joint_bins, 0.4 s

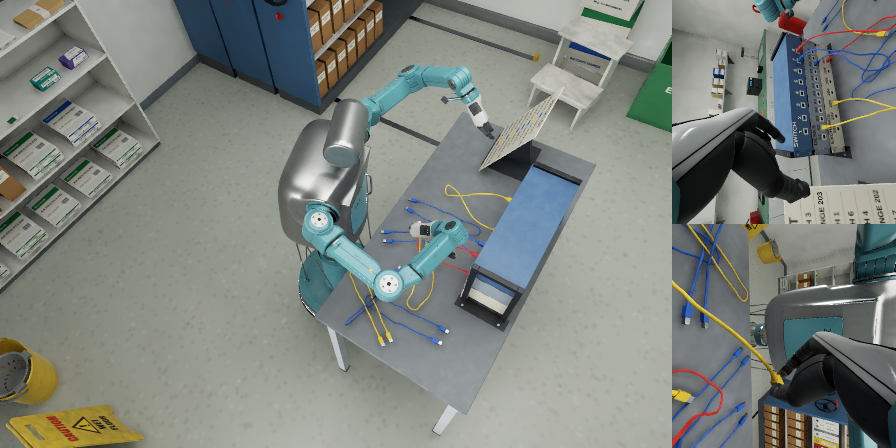R joints 84 28 -74 90 129 -98 -137, 381 -52 1009, -13 60 -79, -98 -20 0, 2, tips 14 35 124, 16 59 125, 7 45 62. L joints 92 66 -51 107 84 -76 -33, 539 326 1181, 50 27 -82, -48 88 0, 46, tips 15 -5 124, 15 -88 126, 6 -44 74. Torso joints 295. Base. Camera 483 -956 2526, -23 47 -85, 95 30 -9

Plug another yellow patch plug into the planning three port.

149 147 145 164 147 160 193 0 128 134 124 129 122 124 128 128 128 128 128 128 128 128 128 128 121 128 128 128 128 128 128 128 128 128 128 128 128 128
